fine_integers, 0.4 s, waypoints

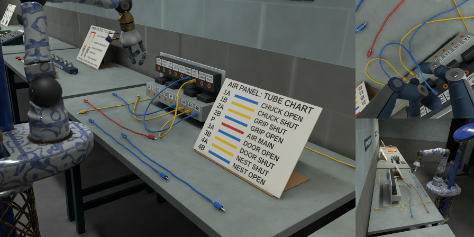R 463 69 282, 25 9 -96, 91 33 27, 29, tips 0 28 103, 17 10 146, -17 9 146. Base. Camera -276 -1269 609, 55 76 -36, 81 -58 2
46348,6876,28228,17049,24329,3303,2892,0,2842,10264,1702,973,14635,-1704,918,14618,0,0,0

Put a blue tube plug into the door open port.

51160,14263,35831,12677,25801,8342,2938,0,2843,10260,1694,970,14638,-1721,914,14618,5,5,1
